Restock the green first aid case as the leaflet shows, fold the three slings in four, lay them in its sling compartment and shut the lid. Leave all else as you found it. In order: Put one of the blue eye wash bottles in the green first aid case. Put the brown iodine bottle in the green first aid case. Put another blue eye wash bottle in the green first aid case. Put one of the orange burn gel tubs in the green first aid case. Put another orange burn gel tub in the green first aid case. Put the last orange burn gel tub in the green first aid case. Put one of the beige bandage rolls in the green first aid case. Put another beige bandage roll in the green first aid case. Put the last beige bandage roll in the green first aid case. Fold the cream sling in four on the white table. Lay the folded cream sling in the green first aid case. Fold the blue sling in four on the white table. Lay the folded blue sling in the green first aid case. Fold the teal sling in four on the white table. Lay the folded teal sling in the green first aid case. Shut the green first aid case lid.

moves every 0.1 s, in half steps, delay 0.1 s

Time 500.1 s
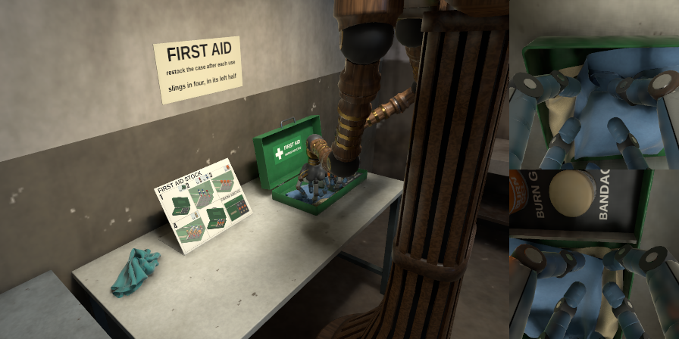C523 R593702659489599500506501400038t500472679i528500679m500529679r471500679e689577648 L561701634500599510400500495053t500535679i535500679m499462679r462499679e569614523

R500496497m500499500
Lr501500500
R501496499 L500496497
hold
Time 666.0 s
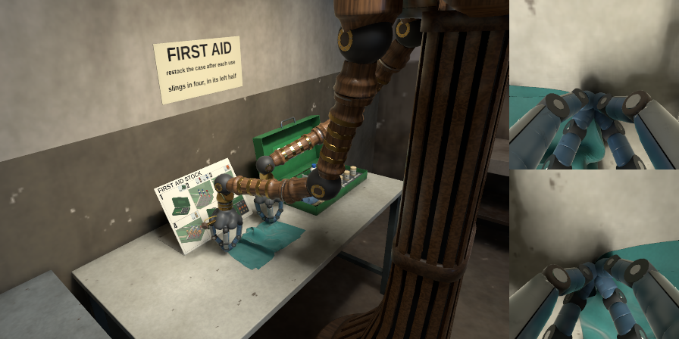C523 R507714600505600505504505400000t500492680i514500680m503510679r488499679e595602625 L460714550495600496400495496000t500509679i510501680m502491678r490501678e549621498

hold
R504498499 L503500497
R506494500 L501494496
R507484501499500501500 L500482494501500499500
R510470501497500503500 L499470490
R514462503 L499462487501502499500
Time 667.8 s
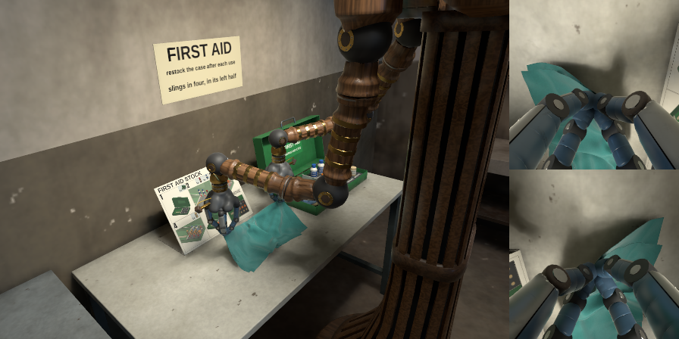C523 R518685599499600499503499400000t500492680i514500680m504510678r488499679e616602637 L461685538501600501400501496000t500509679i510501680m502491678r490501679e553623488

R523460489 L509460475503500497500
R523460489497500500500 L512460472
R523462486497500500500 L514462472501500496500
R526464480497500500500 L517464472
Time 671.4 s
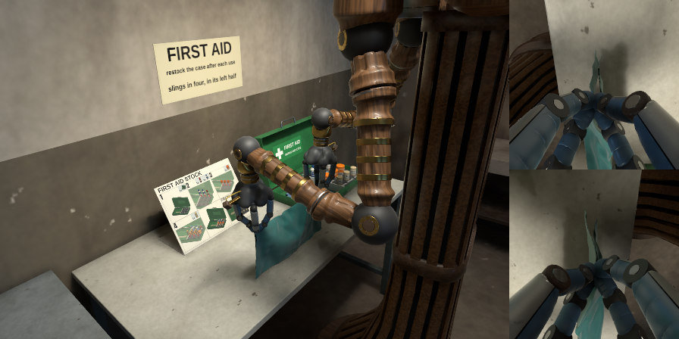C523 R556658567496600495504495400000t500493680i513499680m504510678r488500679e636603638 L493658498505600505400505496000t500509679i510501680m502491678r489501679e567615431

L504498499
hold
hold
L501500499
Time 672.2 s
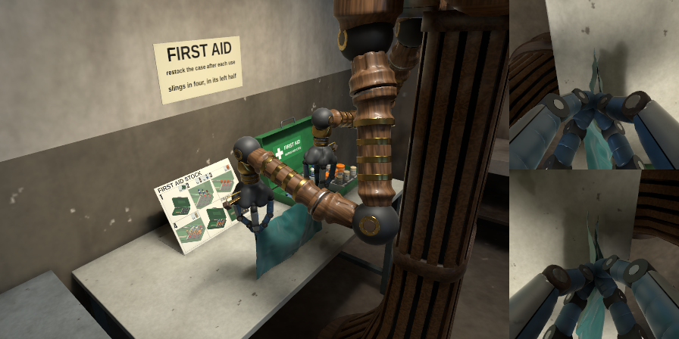C523 R556658567496600495504495400000t500493680i513499680m504510678r489500679e636603638 L493658498505600505400505496000t500509679i510501680m502491678r489501679e567615430

hold
R501502501 L500500500
R500506506 L497504503
R497510511 L493512507
R493516516497500500500e508502500 L487516510499502499500
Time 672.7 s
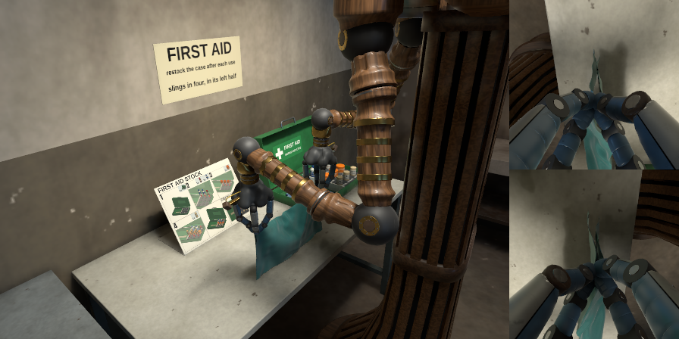C523 R556659567496600495504495400000t500493680i513499680m504510678r489500679e636603639 L493659498505600505400505496000t500509679i510501680m502491678r489501679e567615431

R487520518 L480520514
R484524521499500499500 L479522518497500500500
R481524524499500499500 L477524520497500500500
R480524522499500499500 L477524520499500499500
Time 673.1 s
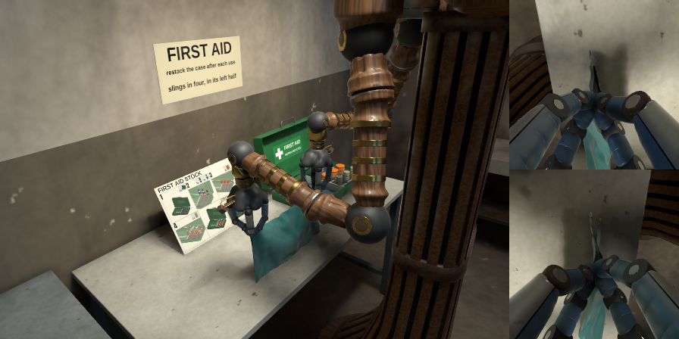C523 R553663571497600493504493400000t500493680i513499680m504510679r489500679e637603639 L488663501507600504400507497000t500509679i510501680m502491678r490501679e564618437

R479524521497500500500 L479524521499500499500
R479524524496500499500 L479524521497500500500
R479524524 L477524522497500500500
R479524524499500499500e490504493 L477522522496500499500
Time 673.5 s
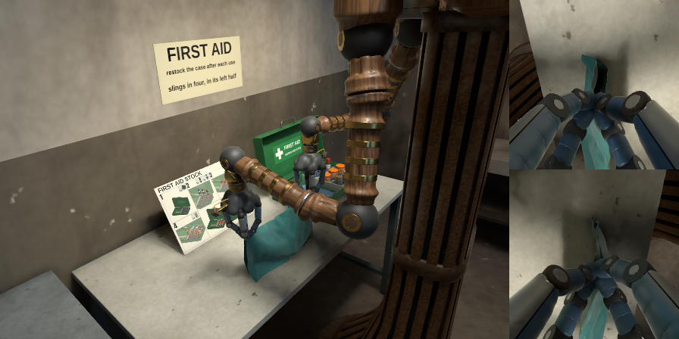C523 R548669576498600492504492400000t500493680i513499680m504510679r489501679e636602640 L483669505508600502400509497000t500509679i510501680m502491678r490501679e560620445

R479524521497500497500 L477524522
R479524521 L477526522499500499500
R480526522499500499500 L479526521499500499500
R480528522499500499500 L480526522497500500500
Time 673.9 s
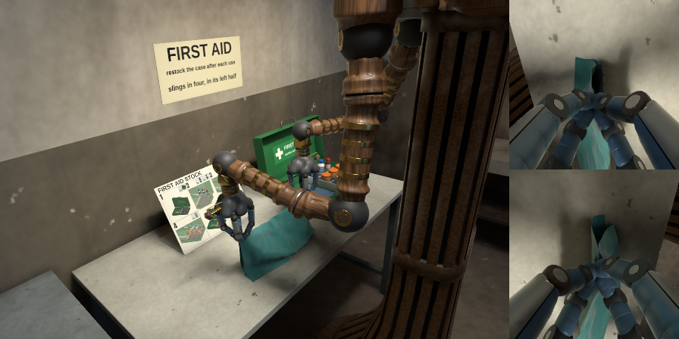C523 R542675582501599489504489401000t500493680i513499680m505510679r489501679e633603639 L477675511511599500401511496000t500509679i510501680m502491678r490501679e557623458

R479528521497500500500 L479526521496500499500
R479526521496500499500 L479526521496500499500
R479526521 L480526522
R480526520499500499500 L481528521497500500500
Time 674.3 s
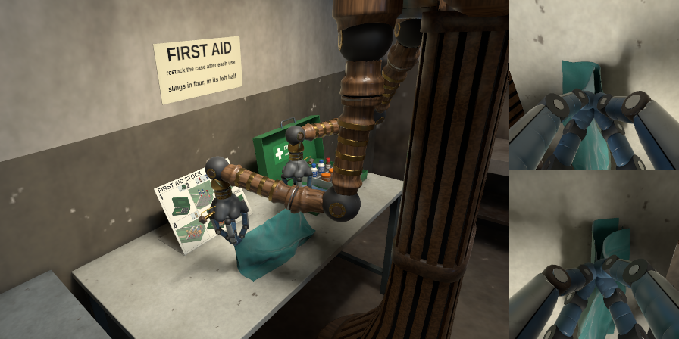C523 R537682587503599487504487401000t500493680i513499680m505511679r489501679e630603638 L472682516514599498401514496000t500509679i510501680m502491678r490501679e557624474

R480526520499502499500 L480528520496500499500
R479528521499500499500 L479526521
R477526522499500499500 L477524522496500501500
R479526521499500499500 L477524520496500501500
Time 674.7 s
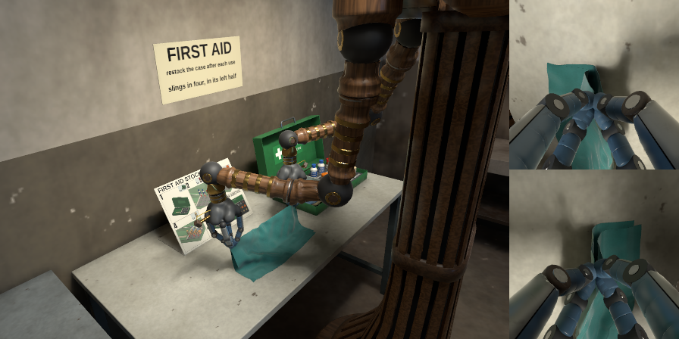C523 R532688591505599485504485401000t500493680i513499680m505511679r489501679e625603637 L467688521516599497401516496000t500509678i510501680m502491678r490501679e556623493

R479526521 L476526521497500500500
R477526520497502500500 L477526520497500500500
R480526520 L477524520
R479526521500500500500 L477524522499500501500
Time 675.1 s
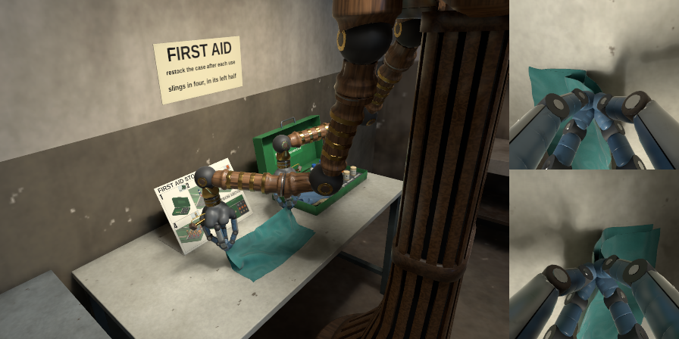C523 R527694596507598483503483402000t500493680i513499679m505511679r489501679e620603636 L462694525517598494402517495000t500509678i510501680m502491678r490501679e551619505

R479524521499500499500 L477524522497500500500e469478548
R477524522 L476526521497500500500e466476545
R477526522500500500500 L479526521e464478535
R479526521 L479524521499500501500e463480531
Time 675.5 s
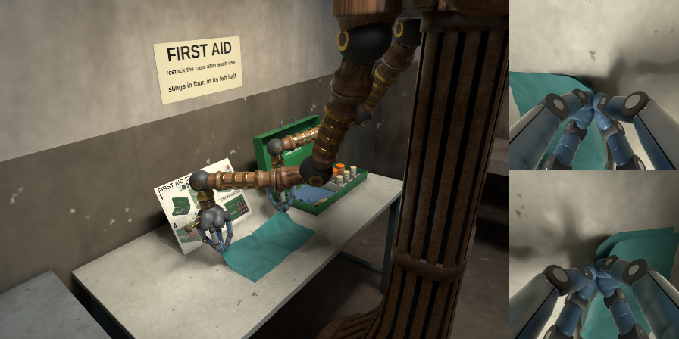C523 R521700601508598482503482402000t500493680i512499679m505511679r489501679e613602635 L456701530518598493402518495000t500509678i510500680m502491678r490501679e544615514

R477526520500500500500 L479524521497500500500
R479526518499500499500 L479524521
R481522518 L481522518500500500500
R484518515 L486520514
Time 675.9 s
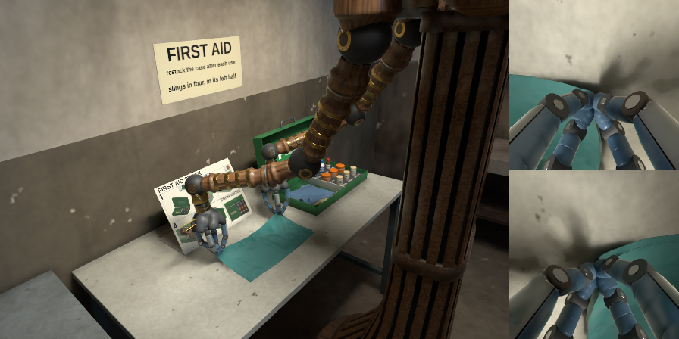C523 R516707606510598481503481402000t500493680i512499679m505511679r489501679e606601634 L451707535520598491402519495000t500509678i510500680m502490678r490501679e536610520

R490512510 L490512510
R494506506 L494506506
hold
hold
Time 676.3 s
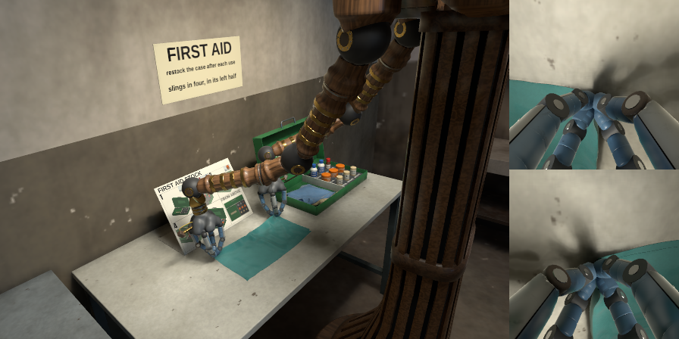C523 R513710608510598481503480402000t500493680i512499679m505511679r489501679e602600633 L448710538520598491402520495000t500509678i510500680m502490678r490501679e531608522

R503498500
hold
hold
hold
L501500499
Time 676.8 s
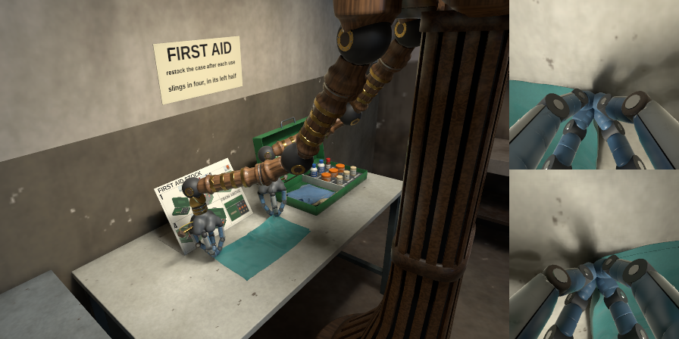C523 R513710609510598481503481402000t500493680i512499679m505511679r489501679e602600633 L448710538519598491402519495000t500509678i510500680m502490678r490501679e531608522

L500500500
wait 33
Rt500524483i467501476m496468476r532498476 Lt500479485i467500475m498530478r531499477
Rt500508493i485501488m496485488r514498488 Lt500495494i484500485m498513488r514499488
Rt500481500i515501498m496516499r484498498 Lt500519500i517499499m498483499r480499502
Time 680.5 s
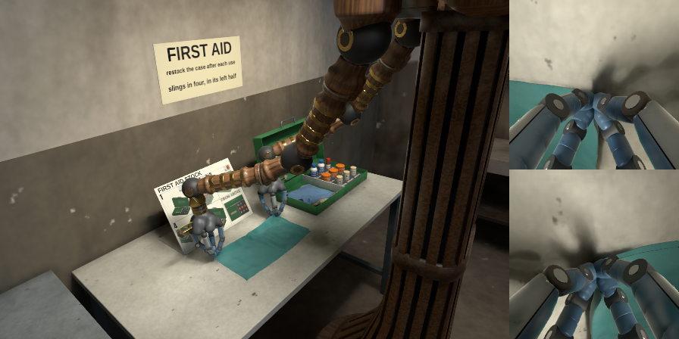C523 R513710609510598481503481402000t500493680i512499679m506511679r490502679e602600633 L448711538519598491402519495000t500509678i510500680m502490678r490501679e531608522

Rt500466500i531501500m496532500r471498500 Lt500536502i535499499m498467502r468499501
Rt500460501i528501502m496531502r463499502 Lt500530503m499467503r468499502
Rt500476500i525501502m497527502r472500503 Lt500521500i526500501m500473502r475500500
Rt500490500m498513501r486500501 Lt500508499m500487500r488500500
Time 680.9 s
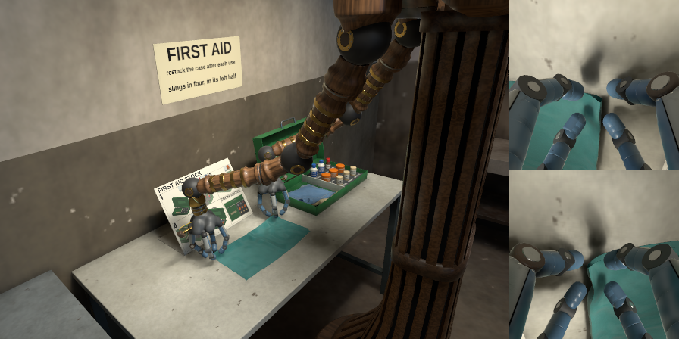C523 R513710609510598481503481402052t500463679i535500678m502535678r466500678e602600633 L448711538520598491402519495054t500539680i536500679m500466678r465500679e531608522

Rt500498500i507500500 Li505500500
Lt500502500m500498501
hold
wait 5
R503496500 L503494497
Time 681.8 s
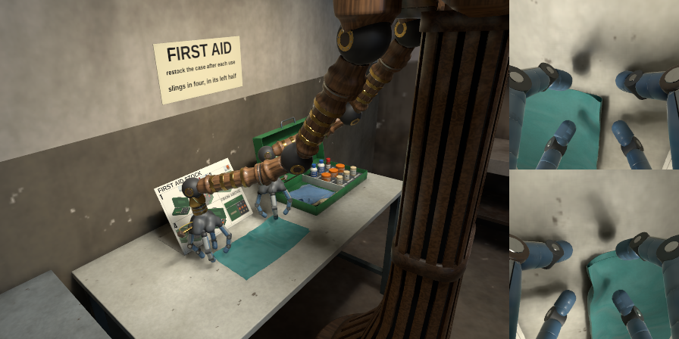C523 R513710609510598481503481402075t500453679i547500679m500547679r452500679e602600633 L448711538519598491402519495075t500547679i547500679m500453679r453500679e531608522

R503492500 L503490497
R503484500 L501486499
R503478500 L501480499
R503476500 L501474496
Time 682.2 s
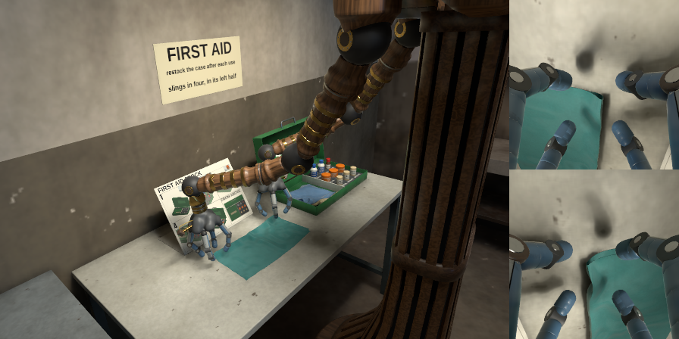C523 R513709609510598481503481402075t500453679i547500679m500547679r452500679e603600633 L448709538519598491402519495075t500547679i547500679m500453679r453500679e531608522

R504474499503498500500 L503472494500498503500
R504472499504496501500 L506474494500498506500
R503474494506496503500 L507476493500496506500
R501478493507496501500 L510478493501496507500e523508500
